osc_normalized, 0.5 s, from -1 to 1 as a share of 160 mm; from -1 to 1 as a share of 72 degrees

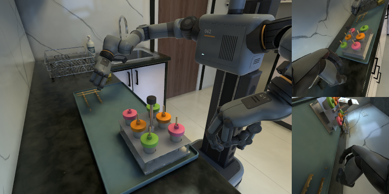R 657 -224 111, 51 -18 -84, 41 91 6, 4, tips 17 32 107, 25 60 109, 6 44 75, -13 40 67. L 545 338 159, 0 -1 -100, -75 66 0, 30, tips 16 -23 124, 26 -70 124, 6 -70 124, -13 -40 66. Base. Camera 851 462 428, -49 -73 -48, -82 57 -2

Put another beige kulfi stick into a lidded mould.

[0.229, -0.720, -0.284, -0.021, 0.248, -0.016, 0.91, 0.000, 0.000, 0.000, 0.000, 0.000, 0.000, 0.000, 0.000, 0.000, 0.000, 0.000, 0.000, 0.000, 0.000, 0.000, 0.000, 0.000, 0.000, 0.36, 0.000, 0.000, 0.000, 0.000, 0.000, 0.000, 0.000, 0.000, 0.000, 0.000, 0.000, 0.000, 0.000, 0.000, 0.000]
